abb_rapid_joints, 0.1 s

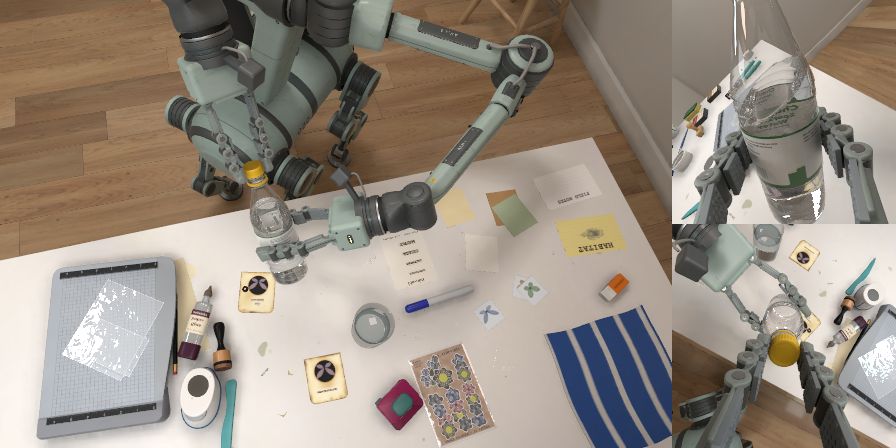R joints 117 -6 -76 86 -85 77 -145, 425 281 236, 30 44 -85, 89 -46 8, 30. L joints 96 107 -96 116 -29 48 -99, 472 338 112, 56 -76 -34, -80 -40 -44, 59. Torso joints 198. Camera 654 531 810, -34 -15 -93, -51 86 5
T_ROB_R: MoveAbsJ [117.4,-6.3,-76.3,86.3,-85.0,77.3,-145.2], vmax, fine, tool0;
T_ROB_R: g_MoveTo 29.6;
T_ROB_L: MoveAbsJ [95.5,107.0,-96.3,115.9,-28.8,47.6,-99.5], vmax, fine, tool0;
T_ROB_L: g_MoveTo 59.4;
Set_torso [198.0];

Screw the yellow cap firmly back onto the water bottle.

T_ROB_R: MoveAbsJ [117.2,-6.4,-76.6,86.4,-85.3,77.1,-145.0], vmax, fine, tool0;
T_ROB_R: g_MoveTo 20.2;
T_ROB_L: MoveAbsJ [95.5,107.1,-96.2,115.9,-28.8,47.6,-99.4], vmax, fine, tool0;
T_ROB_L: g_MoveTo 54.1;
